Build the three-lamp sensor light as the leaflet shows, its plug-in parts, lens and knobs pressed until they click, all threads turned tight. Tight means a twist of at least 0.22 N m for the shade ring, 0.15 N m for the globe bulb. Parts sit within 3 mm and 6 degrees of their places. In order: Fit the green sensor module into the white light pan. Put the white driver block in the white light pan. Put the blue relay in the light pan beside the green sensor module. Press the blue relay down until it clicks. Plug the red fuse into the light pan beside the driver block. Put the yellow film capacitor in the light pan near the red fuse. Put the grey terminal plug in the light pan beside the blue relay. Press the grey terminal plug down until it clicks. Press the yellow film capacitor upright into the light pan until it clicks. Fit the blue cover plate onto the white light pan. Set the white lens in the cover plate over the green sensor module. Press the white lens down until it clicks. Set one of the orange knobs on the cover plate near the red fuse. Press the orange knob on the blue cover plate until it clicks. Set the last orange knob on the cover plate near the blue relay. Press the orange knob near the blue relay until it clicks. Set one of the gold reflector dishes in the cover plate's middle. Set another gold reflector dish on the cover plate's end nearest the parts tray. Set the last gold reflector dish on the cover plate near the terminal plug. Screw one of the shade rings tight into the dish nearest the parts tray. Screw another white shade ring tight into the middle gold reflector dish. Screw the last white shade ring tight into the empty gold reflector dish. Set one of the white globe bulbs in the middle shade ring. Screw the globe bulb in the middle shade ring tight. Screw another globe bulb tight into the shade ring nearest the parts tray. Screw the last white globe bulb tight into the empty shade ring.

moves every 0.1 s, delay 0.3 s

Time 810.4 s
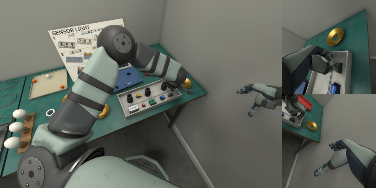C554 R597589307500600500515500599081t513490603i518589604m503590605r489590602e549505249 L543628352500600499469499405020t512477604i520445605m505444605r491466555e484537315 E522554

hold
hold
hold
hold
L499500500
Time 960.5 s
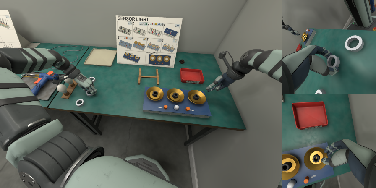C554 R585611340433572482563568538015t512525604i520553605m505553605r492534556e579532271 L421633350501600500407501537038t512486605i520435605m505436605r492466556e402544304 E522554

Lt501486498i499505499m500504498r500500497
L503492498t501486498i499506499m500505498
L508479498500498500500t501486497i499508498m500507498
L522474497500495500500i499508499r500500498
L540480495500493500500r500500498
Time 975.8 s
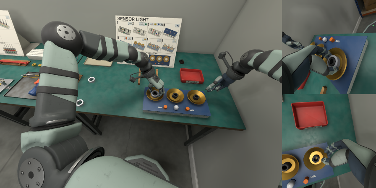C554 R585611340433572482563568538015t512525604i520553605m505553605r492534556e579532271 L517624342500600500414500551034t513485604i520438605m505439605r492465548e446539323 E522554

L499500499500521500500
L499499499500521500500
L499499499500520500500
L499500499501512500500
Lt499476494r500499499
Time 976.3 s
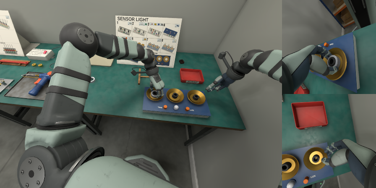C554 R585611340433572482563568538015t512525604i520553605m505553605r492534556e579532271 L517624342500600500443500582034t513485604i520438605m505439605r492464548e456540323 E522554

L498499499500501500500
hold
hold
L499499499t498482496i499510498m500508498
Lt499494499i500504499m500503499
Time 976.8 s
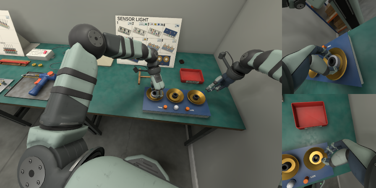C554 R585611340433572482563568538015t512525604i520553605m505553605r492534556e579532271 L517624342500600500456500590034t514485605i520438605m505439605r492463547e462541323 E522554

Lt500501500i500499500m500499500
hold
Lt500501500i500499500m500499500
L499499499500497500500
L499499499500482500500t500503500i500497500m500497500
L499499499500466500500t499505500i500495500m500494500r500501502e466500503
L499498499500459500500t499504500i500496500r500502505
L499498500500457500500t499501500i500498500m500497500r500502506
L499499500500457500500r500502506
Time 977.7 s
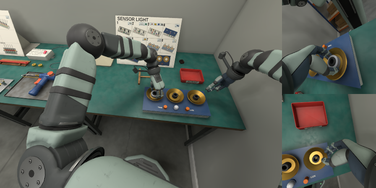C554 R585611340433572482563568538015t512525604i520553605m505553605r492534556e578532271 L517624342500600500447500585040t514488605i520435605m505436605r492463547e459540323 E522554

L500499499500458500500r500501504e471500497
L500499499500457500500
L500499499500461499500
L500499499500475499500r500500501
hold
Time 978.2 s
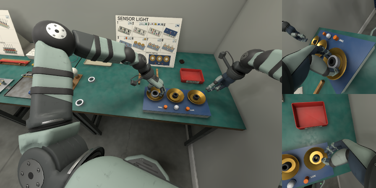C554 R585611340433572482563568538015t512525604i520553605m505553605r492534556e579532271 L517623342499600500403499524046t513490605i520431605m505431605r492466554e440539322 E522554

hold
hold
L500501500
L500502500
hold
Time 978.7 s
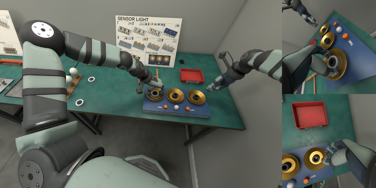C554 R585611340433572482563568538015t512525604i520553605m505553605r492534556e579532271 L517623342500600500401500486046t513490605i520431605m505431605r492466555e436538320 E522554

hold
Lt500498500i500502500m500501500
Lt500495500i500505500m500505500
L500500500
Lt500495500i500505500m500504500
Lt500501500i500505500m500504500
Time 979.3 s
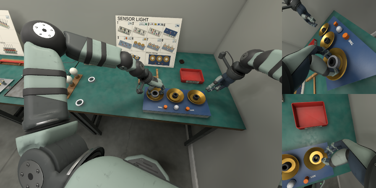C554 R585611340433572482563568538015t512525604i520553605m505553605r492534556e579532272 L517624342500600500401500486045t513490605i520431605m505432605r492466555e436538321 E522554

Li500505500m500504500
Li500499500m500504500
Lt500494500i500502500m500501500
Lt501484498i499506499m500504499r500500498
Lt501480496i499509498m500506498
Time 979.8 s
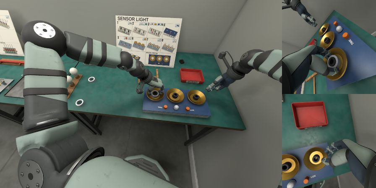C554 R585611340433572482563568538015t512525604i520553605m505553605r492534556e579532271 L518624342500600500401500486038t513489605i520438606m505439605r492466555e436538321 E522554

L500499499500501500500r500500497
L500499499500508500500t501481496i499511498m500509497
L501499499501517500500t501482496r500500498
L500499498501521500500t501481496i499512498m500509497r500500498
L500499498500522500500t499478494i499513497m500509497r500500498
L500499498500522500500t498476494i499514497m500510497r500500498
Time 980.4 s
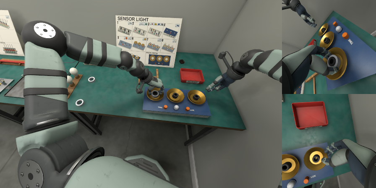C554 R585611340433572482563568538015t512525604i520553605m505553605r492534556e579532271 L517624342500600500401500488034t513485605i520438605m505439605r492466553e436538321 E522554

L500499497500521500500t497475493i499515496r500500498
L499499497500516500500t496475493r500500498
L499499497500511501500t495475493r500499498
L500499498500496500500
Lt493475493
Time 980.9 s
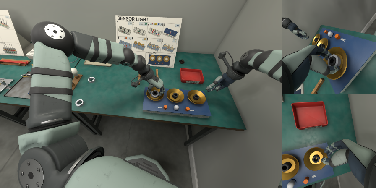C554 R585611339433572482563568538015t512525604i520553605m505553605r492534556e579531271 L518624342500600500404500528033t517485605i519438606m504441605r492466550e441539322 E522554

hold
L500499499t494475493m501510496r500499499
hold
Lt496486497i500508498m500506498
L500500499t500499500i500501500m500501500r500501501
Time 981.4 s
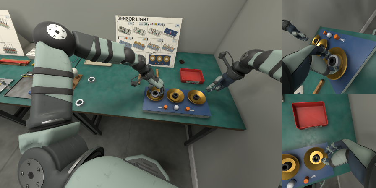C554 R585611339433572482563568538015t512525604i520553605m505553605r492534556e579531271 L518624342500600500404500529033t516485605i519438605m504441605r492465548e441539322 E522554

Lt500501500i500499500m499500500r500501501
L499499499m500499500
Lt499500500i500499500m500499500
L499498499i500499500m500498500
L498492498t500504500i500496500m500495500
L496480498500501500500t498506500i500491500m501489500r500501503
L486476498500502500500r500501505
L468484496500504500500t498503500i500496500m501494500
L453495495500505500500t498501500r500500504
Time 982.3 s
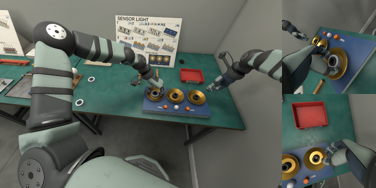C554 R585611340433572482563568538015t512525604i520553605m505553605r492534556e579532271 L517623342500600500404500529040t516488605i520435605m504437605r492465548e441538322 E522554

L446502495500505500500r500500503
L446505495500505500500
L447505494500505501500e467503486
L447505494500505501500
L448505494500505501500
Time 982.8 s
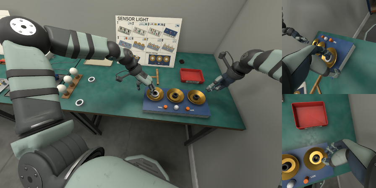C554 R585611340433572482563568538015t512525604i520553605m505553605r492534556e579532271 L500617341501600500407500536053t513493605i520428605m505428605r492467554e427534315 E522554

L448506494500505501500
L448506495500505501500
L448505495500505500500
L447505494500505501500
L448505494500505501500
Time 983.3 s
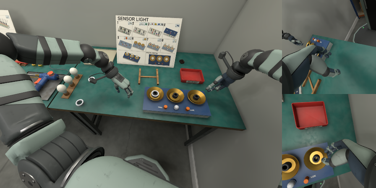C554 R585611340433572482563568538015t512525604i520553605m505553605r492534556e579532271 L472620338500600500410500544053t513493605i520428606m505428605r492467555e411535306 E522554

L449505494500505501500
L449505495500505501500
L448506494500505501500
L449507494501505501500e509491502
L451507494501504501500e514491507
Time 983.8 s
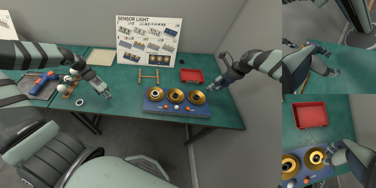C554 R585611340433572482563568538015t512525604i520553605m505553605r492534556e579532272 L445623336501600500414501552053t513493605i520428606m505428605r492467555e404533298 E522554

L456506495500504501500e514496511
L464506496500504501500e510502511
L475504497e507503509
L488502498500501500500
hold
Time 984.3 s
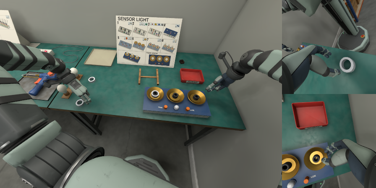C554 R585611340433572482563568538015t512525604i520553605m505553605r492534556e579532272 L421627334500600501418500558053t513493605i520428606m505428605r492467555e408530299 E522554

L501499498
hold
L501503498
L503511498500500501500
L503514497e503507510
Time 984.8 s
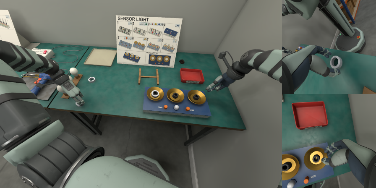C554 R585611340433572482563568538015t512525604i520553605m505553605r492534556e579532271 L412628333500600500420500560053t513493605i520428606m505428605r492467555e409530301 E522554

L502508498e503504507
Le502502503
hold
hold
Lt500498500i500502500m500503500
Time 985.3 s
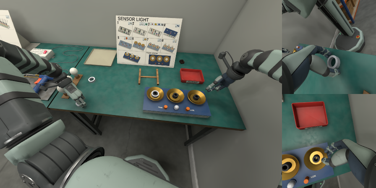C554 R585611340433572482563568538015t512525604i520553605m505553605r492534556e579532271 L412633332499600500420500560053t513493605i520428606m505428605r492467555e410532303 E522554

Lt500496500i500504500m500505500
Li500504500m500505500
Lt500496500i500505500m500505500
Lt500496500i500505500m500505500
Lt500496500i500505500m500505500
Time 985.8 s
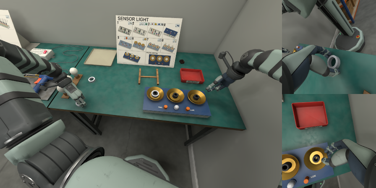C554 R585611340433572482563568538015t512525604i520553605m505553605r492534556e579532271 L412632332500600500420500560049t513492605i520430606m505431605r492467555e410532303 E522554

Lt500496500i500505500m500505500
Lt500499500i500505500m500505500
Li500501500m500501500
Lt500493499i500502499m500502499
Lt501487498i500504499m500503498r500500498
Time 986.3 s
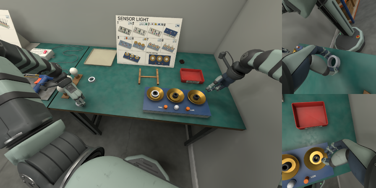C554 R585611340433572482563568538015t512525604i520553605m505553605r492534556e579532271 L412632332500600500420500560038t513488605i520436606m505438605r492467555e410532303 E522554

Lt501485498i500506499m500505498
L503493499500498500500t501487498m500506498r500500497
L508481499500494500500t501487498i499508499m500507499e502488491
L520475500501490500500r500500498
L538481500500485500500r500500498
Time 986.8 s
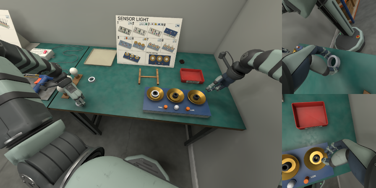C554 R585611340433572482563568538015t512525604i520553605m505553605r492534556e579532271 L413632332500600500420500560035t513486605i520437605m505438605r492466553e410532303 E522554

L552490501500483500500
L557493502500482500500t501486498m500507498r500500498e505491495
L557493502500482499500e516489502
L556493502500482499500e518489504
L557493501500482499500r500499498
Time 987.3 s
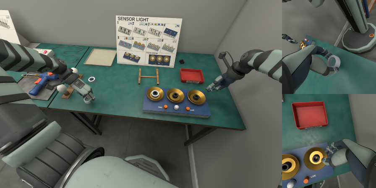C554 R585611340433572482563568538015t512525604i520553605m505553605r492534556e579532272 L430624333499600500408499540035t513486605i520438605m505439606r492466550e409526296 E522554

L558493501500482499500
L557493501500482499500
L556493502501482500500
L557493502501481500500r500499499
L557493501500482499500
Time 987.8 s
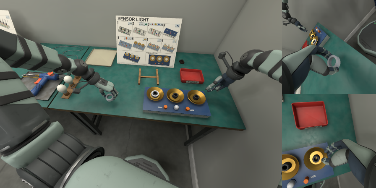C554 R585611340433572482563568538015t512525604i520553605m505553605r492534556e579532272 L460621335499600499400499508035t513486605i520438605m505439606r492466548e416520297 E522554

L557493501500482499500
L557493502500482499500e534496511
L556493502500482499500e539496508
L555492502500482500500e547494504
L557493501500481500500
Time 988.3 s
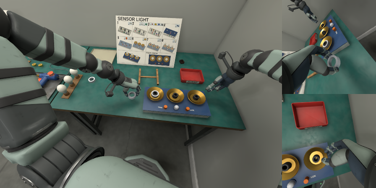C554 R585611340433572482563568538015t512525604i520553605m505553605r492534556e579532272 L489618336499600500403499475035t513486605i520438605m505439606r492465547e429517301 E522554

L557493501500482499500
L557493501500482499500
L556493501500482499500
L555494500500482499500
L552495500500482499500
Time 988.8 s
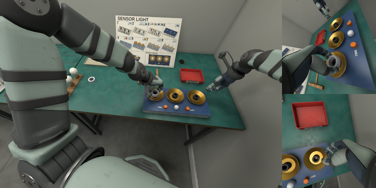C554 R585611340433572482563568538015t512525604i520553605m505553605r492534556e579532272 L518615338499600499416499446035t513486605i520438605m505439606r492465547e454514302 E522554

L542501501500484500500
L524513500500488500500
L509516500500493499500
L501510500
hold
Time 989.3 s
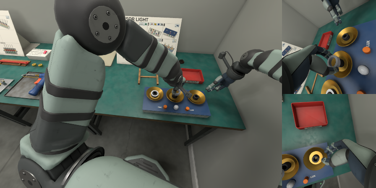C554 R585611340433572482563568538015t512525604i520553605m505553605r492534556e578532272 L544614339499600499436499423035t513486605i520438605m505439606r492465547e480517296 E522554

hold
hold
hold
hold
L498499500
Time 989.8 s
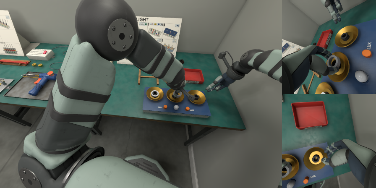C554 R585611340433572482563568538015t512525604i520553605m505553605r492534556e579532272 L546618339500600499440500420035t513486605i520438605m505439605r492465547e485520296 E522554

hold
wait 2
L496501501
L494503503
L495505502
L497504500
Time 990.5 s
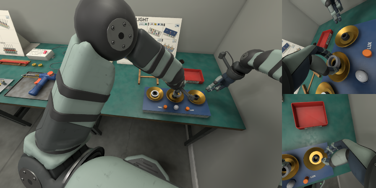C554 R585611340433572482563568538015t512525604i520553605m505553605r492534556e579532272 L545618339500600499440500420035t513486605i520438605m505439606r492465547e485520296 E522554

L499504499
L499504499
L499505499
L499505499t502486498r500499500
L499504500
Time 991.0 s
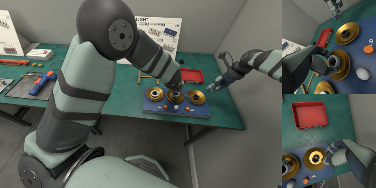C554 R585611340433572482563568538015t512525604i520553605m505553605r492534556e579532271 L544620340500600499440500420035t513486605i520438605m505439606r492465547e485521297 E522554

L499503500
L499502500
L499503499
hold
hold
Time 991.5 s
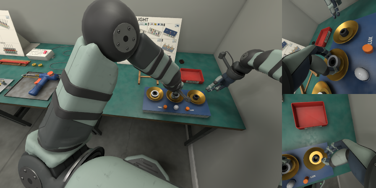C554 R585611340433572482563568538015t512525604i520553605m505553605r492534556e579532272 L544622340500600500440500420035t514486605i520438605m506440605r492464547e486522298 E522554

L498501500t501489498i499505499m500504498
Lt500496500i500502500m500502500
L499500499t500501500i500499500m500499500
L499499499501500500500
L499497499506500496500i500499500m500499500
L499496499512499491500t500501500i500499500m500499500
L500495500515499488500t500502500i500497500m500497500e501502501
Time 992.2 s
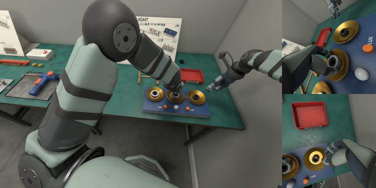C554 R585611340433572482563568538015t512525604i520553605m505553605r492534556e579532272 L544622340500600500440500420038t514488605i520437606m506439605r492464547e486523298 E522554

L500495501515500489500t500504500i500494500m500493500r500501502e499505508
L496497509509500493500t499502500i500495500r500502505e495506512
L493499517r500502506e492505513
L498499522t498496500r500502505e494507512
L506499522t498494500r500501504e499509511
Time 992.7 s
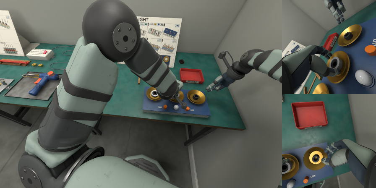C554 R585611340433572482563568538015t512525604i520553605m505553605r492534556e579532272 L545621341515597521442526423048t514494605i520433606m506434605r492464548e486523298 E522554

L515500516t500492500
L521499508t502491500
L521500496
L519500487t504496500e510508499
L511500479500500500500t505500500r500500501e504506501
